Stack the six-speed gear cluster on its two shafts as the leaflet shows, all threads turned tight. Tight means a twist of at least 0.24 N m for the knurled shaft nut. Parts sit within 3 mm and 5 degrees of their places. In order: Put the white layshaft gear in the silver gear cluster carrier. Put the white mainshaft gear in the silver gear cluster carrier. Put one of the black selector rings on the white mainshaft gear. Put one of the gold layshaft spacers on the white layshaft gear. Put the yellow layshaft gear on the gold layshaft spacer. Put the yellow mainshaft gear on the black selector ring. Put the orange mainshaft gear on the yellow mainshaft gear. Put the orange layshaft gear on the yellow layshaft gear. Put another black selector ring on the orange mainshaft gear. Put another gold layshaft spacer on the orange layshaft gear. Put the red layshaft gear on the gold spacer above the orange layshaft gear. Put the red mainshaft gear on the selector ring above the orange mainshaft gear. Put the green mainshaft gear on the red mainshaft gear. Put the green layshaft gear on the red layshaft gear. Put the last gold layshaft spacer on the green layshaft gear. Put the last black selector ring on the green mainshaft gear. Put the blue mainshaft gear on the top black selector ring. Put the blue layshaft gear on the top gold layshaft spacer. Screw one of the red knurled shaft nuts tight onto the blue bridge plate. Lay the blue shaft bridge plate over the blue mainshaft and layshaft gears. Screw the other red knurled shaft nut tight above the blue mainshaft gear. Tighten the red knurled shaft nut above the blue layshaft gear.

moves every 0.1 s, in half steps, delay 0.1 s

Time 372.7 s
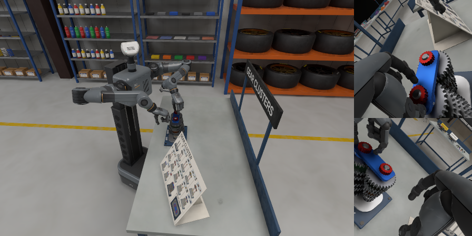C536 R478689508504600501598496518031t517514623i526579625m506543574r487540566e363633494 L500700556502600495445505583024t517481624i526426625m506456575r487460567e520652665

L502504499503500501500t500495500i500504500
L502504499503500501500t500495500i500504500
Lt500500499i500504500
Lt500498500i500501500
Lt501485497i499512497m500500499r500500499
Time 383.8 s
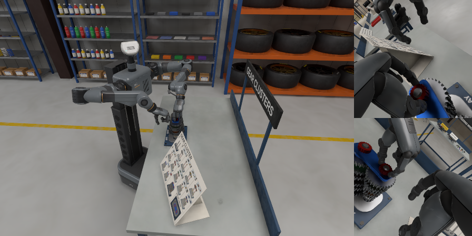C536 R478689507504600501598496518031t517514623i526579625m506543574r487540566e363633494 L500700534498600497513503599017t521476623i525432625m506455563r486457556e521646648

hold
Lt498472491i497529488
Lt499490498i499510497
L499502503t500501500i500499500
Lt500501500i500499500
Lt500502500i500499500
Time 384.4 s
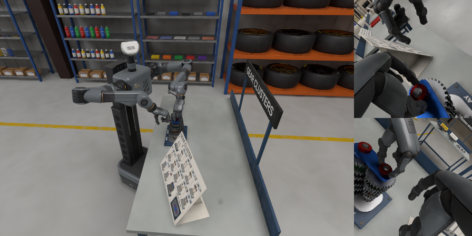C536 R478689507504600501598496518031t517514623i526579625m506543574r487540566e363633494 L500700535498600497513503599019t521477623i526430625m506455563r486457556e521646648

Lt500503500i500499500
L501498502t499506500i500496500m500501502r500501502
L501484502t497511500i501491499m500501505r500501505
L500468500t496509500m500500506r500501505
L502458499t497504500i500496500m500500506r500501505
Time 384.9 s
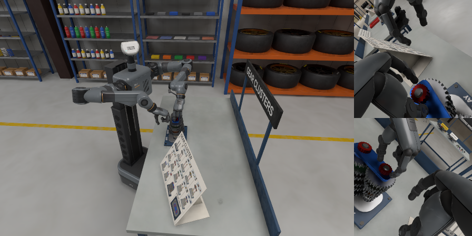C536 R478689508504600502598496518031t517514623i526579625m506543574r487540566e363633494 L500698535498600497514503599030t519485623i526423625m506456566r487458560e521645649

L503456501t498500500m500500506r500501505
L493460504i500501500m500501505r500501504e496476505
L480468513t500499500r500501503
L462468523t500499500m500500502
L448464530
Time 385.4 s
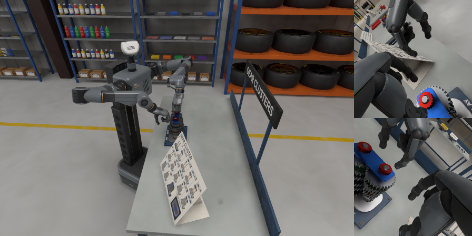C536 R478689507504600502598496518031t517514623i526579625m506543574r487540566e363633494 L497687537498600497514503599032t517487623i526421625m506457574r487459566e520640650

L439464535
L437466535
L447470528e492476517
L463480520e493480512
L481490511
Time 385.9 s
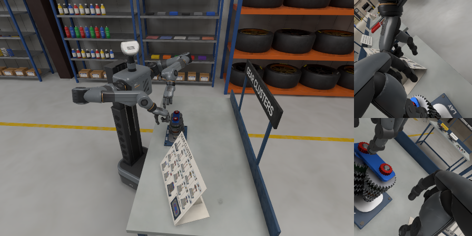C536 R478689508504600502598496518031t517514623i526579625m506543574r487540566e363633494 L482678545499600496514504599031t517486623i526421625m506456575r487460566e518634656

hold
hold
L500500500
hold
hold
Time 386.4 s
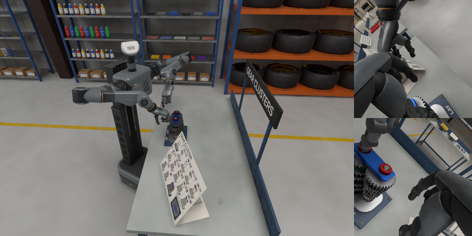C536 R478689508504600501598496518031t517514623i526579625m506543574r487540566e363633494 L480677546498600497514503599031t517486623i526421625m506456575r487460566e518633656

hold
hold
hold
hold
hold
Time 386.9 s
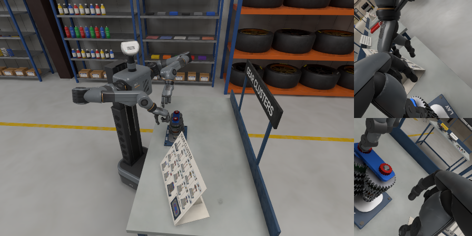C536 R478689508504600501598496518031t517514623i526579625m506543574r487540566e363633494 L480677546498600497514503599031t517486623i526421625m506456575r487460566e518633656

done
